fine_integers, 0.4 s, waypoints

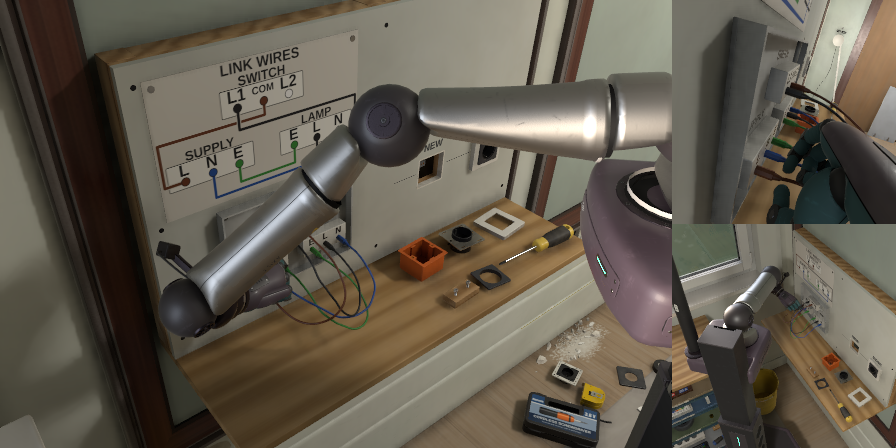R 610 -95 118, 10 -53 -84, -66 -67 34, 5, tips 18 33 106, 18 62 108, 7 43 74, -10 40 66, -21 39 60. Base. Camera 381 665 802, 11 -81 -57, -99 -14 0
61017,-9457,11761,24649,-9011,3870,483,1770,3277,10640,1782,6181,10810,652,4338,7375,-993,4010,6608,-2149,3919,5984,0,0,0

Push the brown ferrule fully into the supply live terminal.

59378,-6960,14434,24778,-8966,3942,2741,1460,1674,10753,1584,7678,10806,648,4346,7394,-997,4025,6561,-2126,3926,6001,3,-1,2
